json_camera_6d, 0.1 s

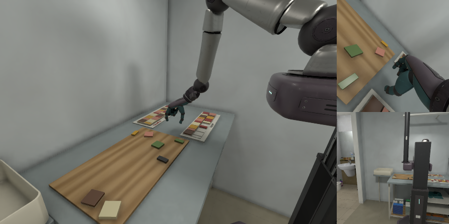R 30 46 826, -9 93 36, -97 -16 18, 39, tips 15 10 124, 15 84 125, 6 44 74, -10 41 66, -21 39 59. Base. Camera 1212, 2 -94 -35
{"arm": {"position": [0.030, 0.046, 0.826], "rotation": [-0.225, 0.329, -0.917, -0.970, -0.165, 0.179], "gripper": 0.039, "thumb": [0.015, 0.010, 0.124], "index": [0.015, 0.084, 0.125], "middle": [0.006, 0.044, 0.074], "ring": [-0.010, 0.041, 0.066], "little": [-0.021, 0.039, 0.059]}, "base": [0.000, 0.000, 0.000]}

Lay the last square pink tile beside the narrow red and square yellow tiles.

{"arm": {"position": [-0.030, 0.056, 0.810], "rotation": [-0.140, 0.341, -0.930, -0.988, -0.109, 0.108], "gripper": 0.039, "thumb": [0.015, 0.009, 0.124], "index": [0.015, 0.084, 0.125], "middle": [0.006, 0.044, 0.074], "ring": [-0.010, 0.040, 0.065], "little": [-0.021, 0.039, 0.059]}, "base": [0.000, 0.000, 0.000]}
